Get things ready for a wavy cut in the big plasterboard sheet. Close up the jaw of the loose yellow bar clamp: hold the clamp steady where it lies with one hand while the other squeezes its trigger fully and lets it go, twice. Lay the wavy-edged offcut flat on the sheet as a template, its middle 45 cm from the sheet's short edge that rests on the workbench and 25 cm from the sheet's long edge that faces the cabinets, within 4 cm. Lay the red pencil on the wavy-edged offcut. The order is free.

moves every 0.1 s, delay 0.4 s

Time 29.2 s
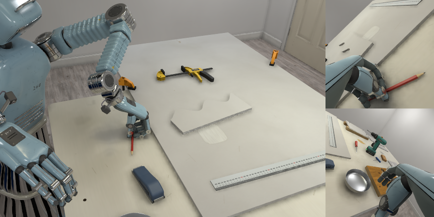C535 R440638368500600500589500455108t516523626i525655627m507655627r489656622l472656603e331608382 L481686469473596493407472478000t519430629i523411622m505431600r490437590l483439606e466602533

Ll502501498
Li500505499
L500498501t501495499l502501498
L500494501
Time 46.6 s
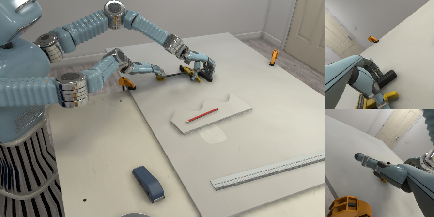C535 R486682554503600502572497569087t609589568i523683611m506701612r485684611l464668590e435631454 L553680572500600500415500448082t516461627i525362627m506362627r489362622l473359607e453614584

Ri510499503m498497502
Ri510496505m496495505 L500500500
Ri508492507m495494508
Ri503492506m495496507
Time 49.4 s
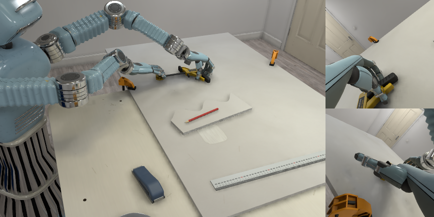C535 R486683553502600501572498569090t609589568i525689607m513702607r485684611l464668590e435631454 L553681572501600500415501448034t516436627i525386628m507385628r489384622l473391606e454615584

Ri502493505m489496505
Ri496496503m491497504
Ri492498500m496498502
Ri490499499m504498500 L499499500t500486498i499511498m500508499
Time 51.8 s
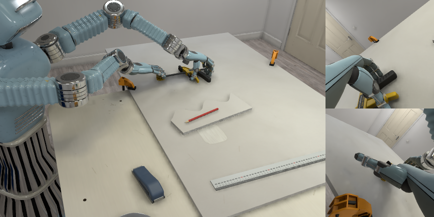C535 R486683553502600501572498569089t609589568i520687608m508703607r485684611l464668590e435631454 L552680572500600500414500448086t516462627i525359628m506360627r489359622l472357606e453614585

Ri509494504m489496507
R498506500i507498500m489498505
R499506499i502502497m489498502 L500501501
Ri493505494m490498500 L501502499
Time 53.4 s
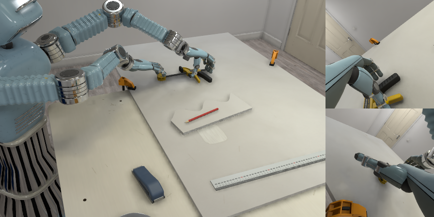C535 R486676553500600500572500569085t609589568i525680615m507700612r485682612l464668590e434626454 L552673572500600500414500449086t516462627i525359628m506360627r489359622l472357606e451612586

R500474456499511501500 L484461494500508500500
R500474455499511501500 L488471495500506500500
R500474456499511501500 L493484497500504501500
R500475457499511501500 L498493499
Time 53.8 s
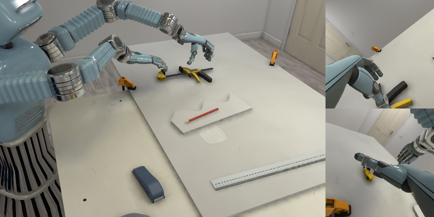C535 R486662537500600500582500557087t609589568i527684611m506701611r485684611l464668590e433617444 L545652569500600500408500460086t516462627i525359628m506360627r489359622l472357606e444609591

R500479464499510501500 L500498500
R501483473499507501500
R500490484499504501500
hold
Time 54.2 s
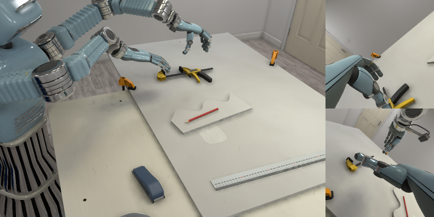C535 R486651518499600499590501543087t609589568i527685611m506701611r485684611l464668590e428610431 L543645568499600500406499465086t516462627i525359628m506360627r489359622l472357606e441608593

hold
hold
hold
hold
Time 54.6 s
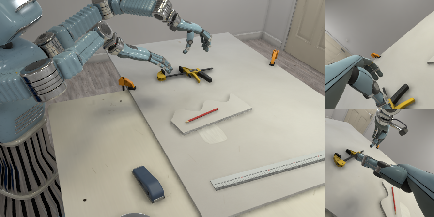C535 R487648512498600499592502538087t609589568i527685611m506701611r485684611l464668590e426607427 L543645568499600500406499465086t516462627i525359628m506360627r489359622l472357606e441608593

L499499499
hold
hold
hold
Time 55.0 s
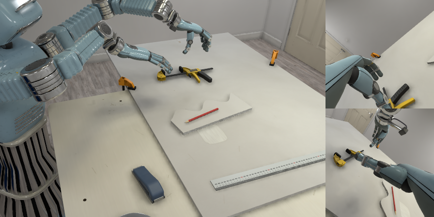C535 R487648513498600498592502538087t609589568i527685611m506701611r485684611l464668590e426607427 L543646568499600500406499465086t516462627i525359628m506360627r489359622l472357606e441608593

hold
hold
hold
hold
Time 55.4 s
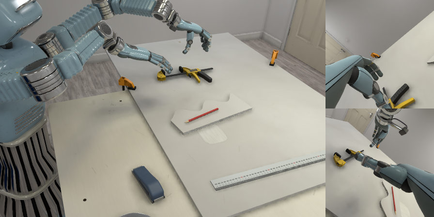C535 R487648513498600498592502538087t609589568i527685611m506701611r485684611l464668590e426607427 L543645568499600500406499465086t516462627i525359628m506360627r489359622l472357606e441608593

done
